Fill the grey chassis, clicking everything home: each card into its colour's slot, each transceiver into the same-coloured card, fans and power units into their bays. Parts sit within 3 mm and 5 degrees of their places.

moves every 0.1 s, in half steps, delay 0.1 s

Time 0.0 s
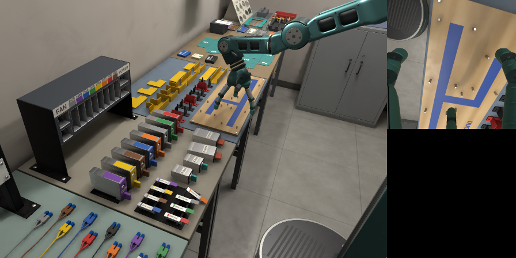C535 R556655516500600500423500563148t500416653i573542653m427542653e593573494

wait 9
R501500502500498500500
R501498508500490500500t500506500i495497500m505497500
R502498516501480502500t500512500i490494500m510494500
R505496524501472504500t500511500i490494500m510494500
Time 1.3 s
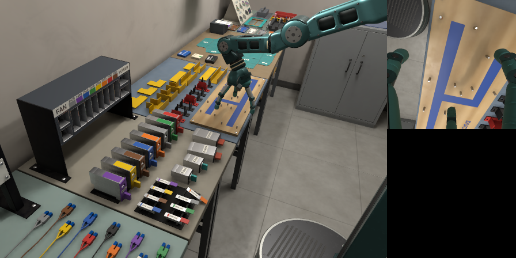C535 R556655517500600500420500560144t500420653i569540653m431540653e593572494

R506496528501466504500t500508500i491495500m509495500
R507496530501462504500t500506500i491495500m509495500
R509496529501462502500t500505500i491495500m509495500
R510496528500462500500t500506500i491495500m509495500
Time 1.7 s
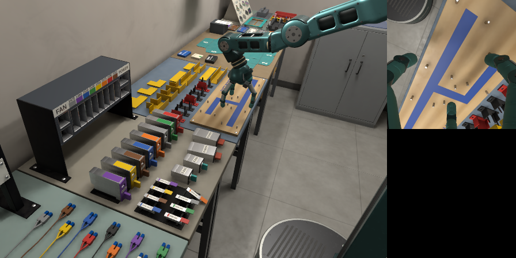C535 R557655523497600500407497538116t500432653i557533653m443533653e593571495

R512496527500462500500t500507500i491495500m509495500
R514496527500462500500t500508500i490494500m510494500
R518498525502460499500t500508500i490494500m510494500
R520498525502462499500t500508500i490494500m510494500
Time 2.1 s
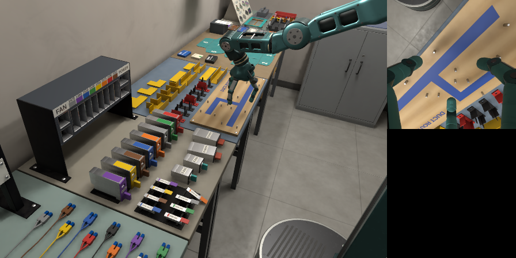C535 R560654529497600499401497510093t500441653i545526653m455526653e595573496

R525500523501462497500t500508500i490494500m510494500
R530500519504462499500t500508500i495497500m505497500
R537500514504462500500t500510500i495497500m505497500
R551500505507462502500t500512500
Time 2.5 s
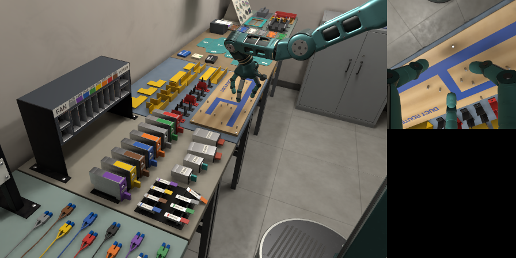C535 R566654533498600500402498482071t500451653i536521653m464521653e601581493

R565496497508464504500t500504499i493496498m507496498
R579492483511468507500t500502499i498499499m502499499
R586486472512472508500t500502500i499499500m501499500
R592480461514474510500t500512498i489493497m511493497
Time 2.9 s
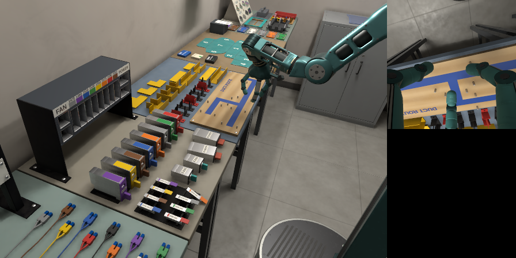C535 R580652532494600505409496458059t500459652i531518652m469518652e617597483

R597474456514476510500t500502500i501501500m499501500
R598470453514476508500t500500501
R596470454515476505500t500497501
R595474458516474503500i503502501m497502501
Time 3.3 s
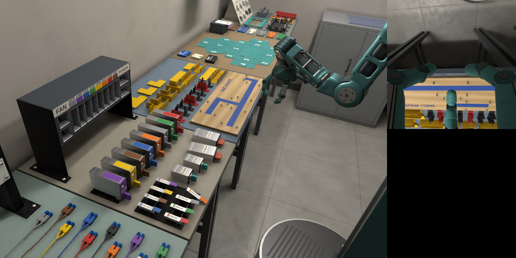C535 R600647523486598513418496442055t500463653i530518652m470518652e639609466

R592480466516470498500
R578494475514468493500
R563510485513468489500
R543518495510472488500
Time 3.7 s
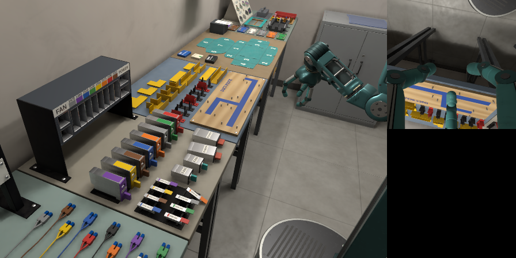C535 R618644516485597521433505426058t500463652i532519652m468519652e659610450

R530520500507478489500
R516516503504486492500
hold
hold
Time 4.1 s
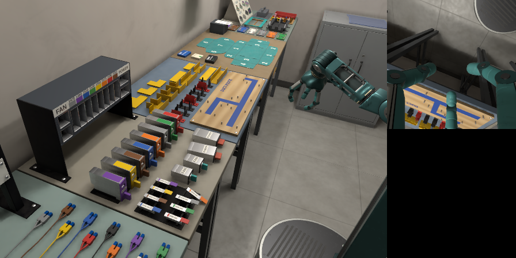C535 R624647516488597523445513417058t500463652i532519652m468519652e665608442

R500500500500500500500
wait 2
B500500502
B500500508
B500500517
B500500526
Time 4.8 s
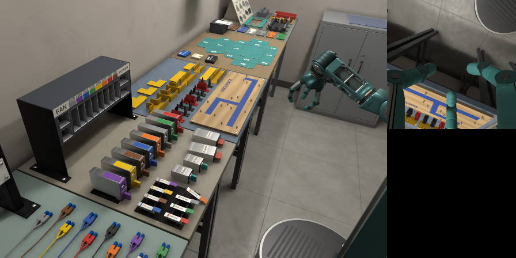C535 R623647516488597523446513417058t500463652i532519652m468519652e665608442

R499500498 B500500533
B500500541
B500500548
B501500555
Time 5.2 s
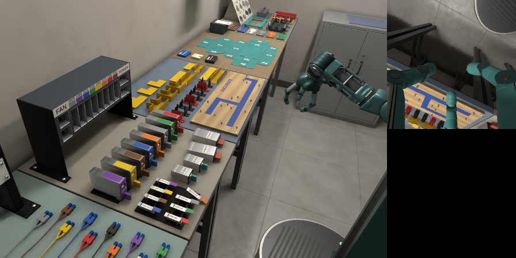C535 R617647511486597521453513412058t500463652i532519652m468519652e666608442

B501500561
R497500499 B500500567
B500500571
B500500576
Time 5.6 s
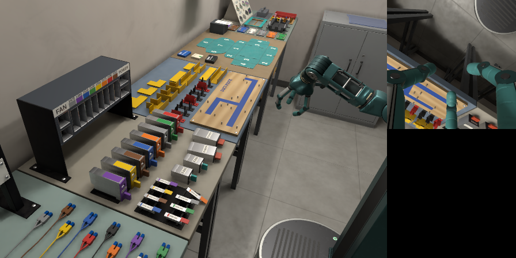C535 R605647501482597519470513406058t500463652i532519652m468519652e666608441

B501500580
B501500582
R500500500500498500500 B501500584
B500500586
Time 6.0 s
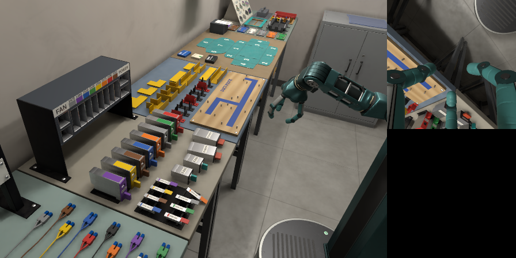C535 R593647485479597514492513401058t500463652i532519652m468519652e666608441

B500500586
B500500586
B500500585
B500500583
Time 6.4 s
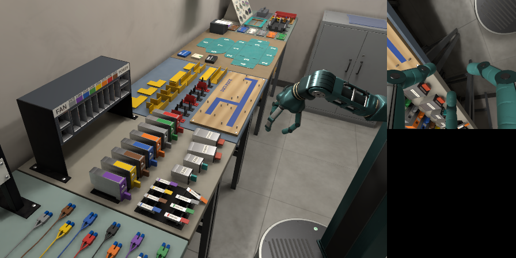C535 R585647465476597508518513402058t500463652i532519652m468519652e666608440

B501500579
B501500575
B501500571
B500500566
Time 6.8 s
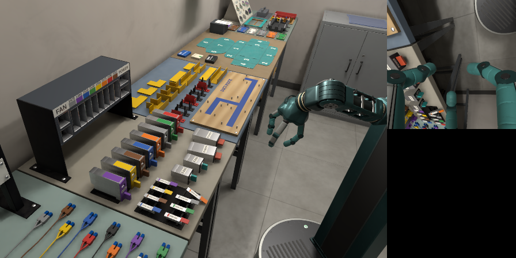C535 R582647445474597502540513409058t500463652i532519652m468519652e667608440

B500500560
B500500554
B500500547
R498500501 B500500539
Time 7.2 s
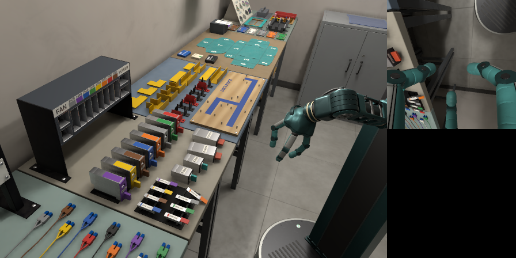C535 R583647430474597498556513418058t500463652i532519652m468519652e667608440

B500500532
B500500524
R501500502500502500500 B500500515
B501500507
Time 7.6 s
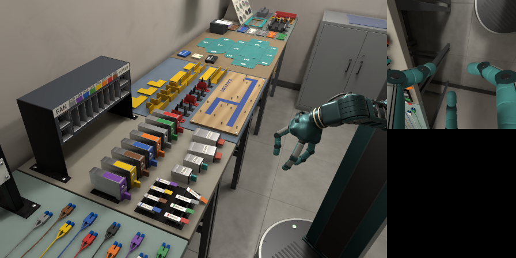C535 R584647421475597495563513424058t500463652i532519652m468519652e667608440

B505500501
B513500500
B524500500
B535500500
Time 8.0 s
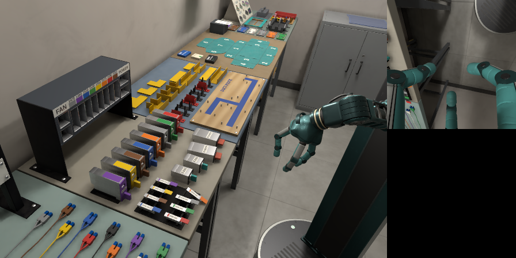C535 R583647420475597495564513424058t500463652i532519652m468519652e665608439

B545500500
B553500500
B560500501
B564500501
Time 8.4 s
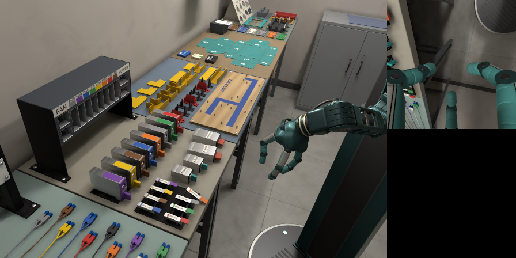C535 R568647409475597495564513424058t500463652i532519652m468519652e651608429

B568500501
B570500501
B569500501
B566500500
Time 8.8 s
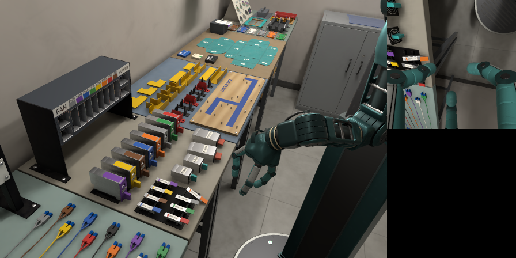C535 R545647393475597495564513424058t500463652i532519652m468519652e627608413

B561500500
B555500500
R503498503 B548500501
B539500501
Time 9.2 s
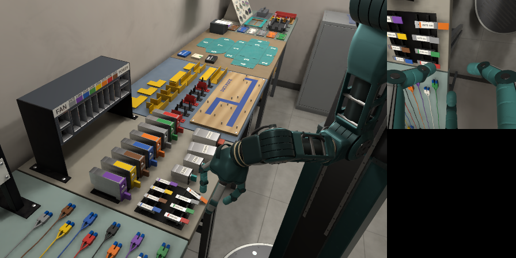C535 R523648378475597495564513424058t500463652i532519652m468519652e606608398

B529500500
B518500500
B507500499
B500500492
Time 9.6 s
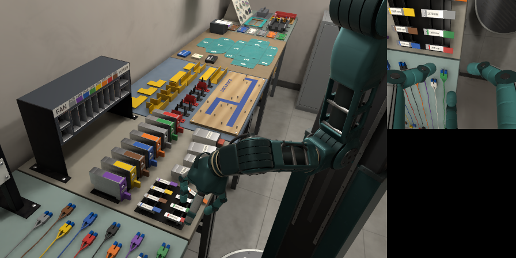C535 R511648370475597495564513424058t500463652i532519652m468519652e595608390

B499500478
B500500462
R498500501 B500500449
R496502500 B500500439
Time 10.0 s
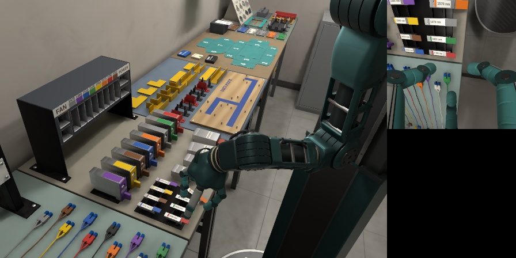C535 R512647376474597496560513421058t500463652i532519652m468519652e595608390

B501500432
R501500502 B501500426
B500500423
B500500424
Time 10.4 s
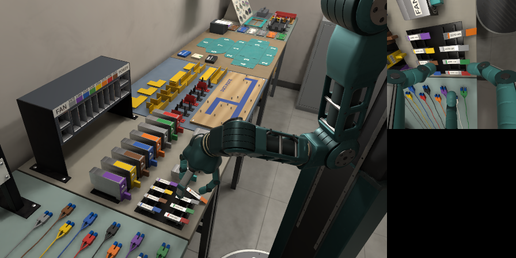C535 R509647392475597501543513411058t500463652i532519652m468519652e594608390

B500500429
B501500435
B501500444
B500500455
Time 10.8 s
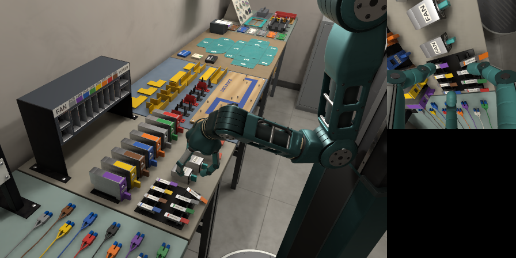C535 R511647410475597507524513404058t500463652i532519652m468519652e593608391

B500500470
B500500484
R501500497
hold
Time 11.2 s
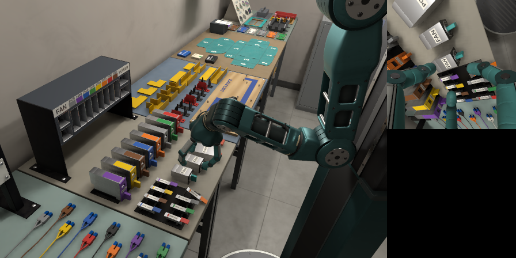C535 R513647419476597509514513402058t500463652i532519652m468519652e593608391

R499500498
hold
hold
R500504500
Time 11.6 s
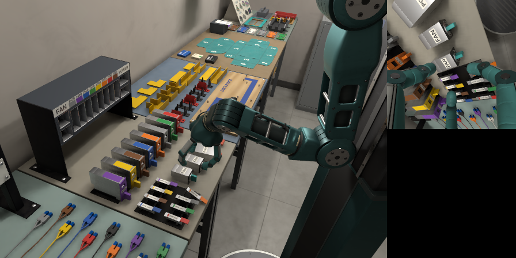C535 R513647418476597509514513402058t500463652i532519652m468519652e593608391

R497522503
R496540506500502500500
R494550507
R494550507
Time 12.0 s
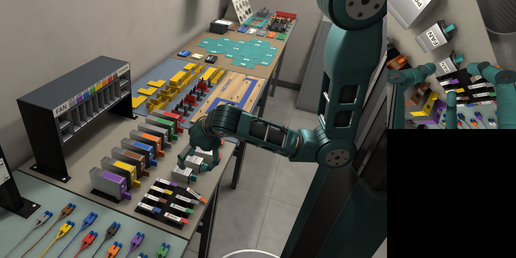C535 R512653419476597509513513402058t500463652i532519652m468519652e593608391

R495546504
R498542501
R500538500
R502532499
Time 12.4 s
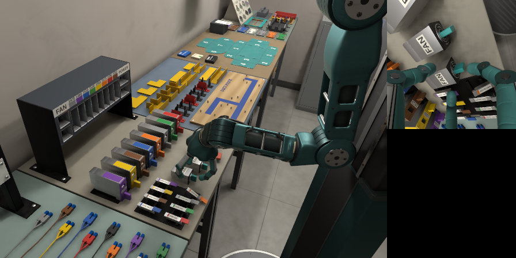C535 R511663420476597509513513402058t500463652i532519652m468519652e593608390

R502520499
hold
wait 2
Rt500505500i496497500m504497500
hold
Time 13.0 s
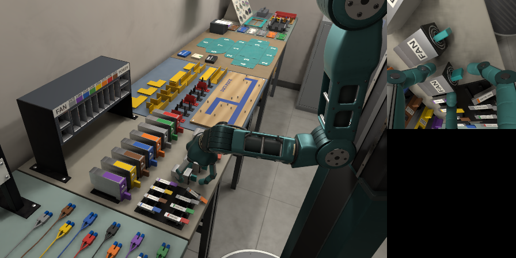C535 R511666420476597509513513402058t500463652i532519652m468519652e593608390

Rt500505500i496497500m504497500
Rt500505500i496497500m504497500
Rt500505500i496498500m504498500
Rt500505500i496497500m504497500
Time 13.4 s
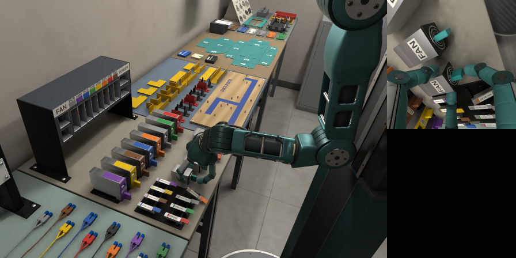C535 R511666419476597509513513402046t500469652i527516652m473516652e593608390

Rt500502500i496497500m504497500
Rt500505498i494497498m506496498
Rt500515494i482490491m519489491
Rt500524488i471483482m529483482
R498484501t500527487i469482480m532481479
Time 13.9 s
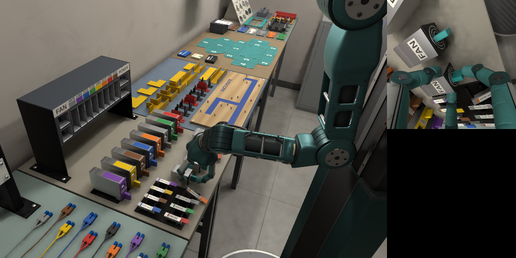C535 R511666419476597509513513402039t500473652i524514652m476514652e593608390

R498458501t500526487i470483482m531482480
R498428501i471483482
R500406500
R485400499
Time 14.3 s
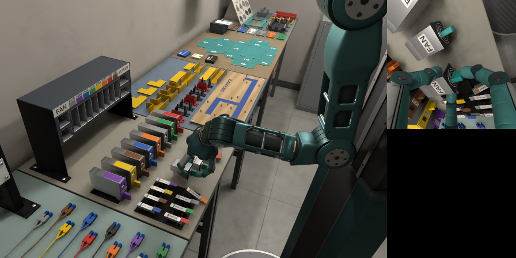C535 R511658420476597509513513402036t500474652i522513651m476514652e593608390

R458410496500502500500
R427432493
R403462491501500502500
R390482490501500502500
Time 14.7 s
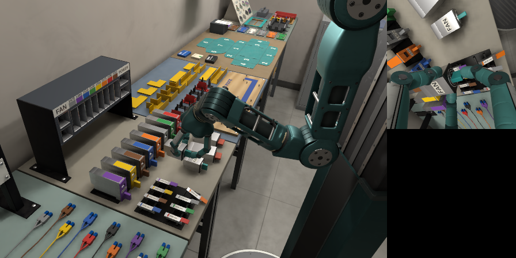C535 R503640419476597510512513402036t500474652i522513651m476514652e581610392

R387488489
R391488489501502502500
R391488489
R391488489
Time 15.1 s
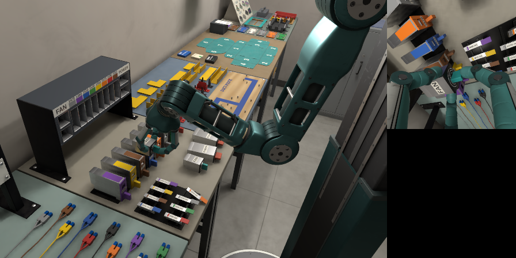C535 R480637417475596510512514402036t500474652i522513651m476514652e557609393

R391488489501500502500
R392488491m531481480
R394488490501502504500m531481480
R407490496m531481480
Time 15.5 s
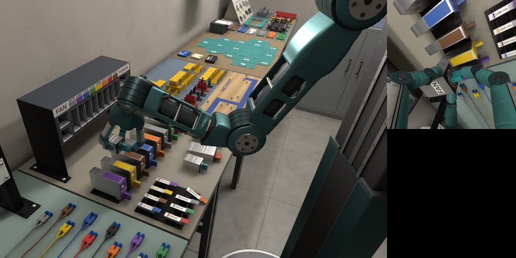C535 R457634415475596511511514402036t500474652i522513651m476514652e536601392

R425494504m531481480
R452496509m531481480
R481498505m531481480
Rm531480480
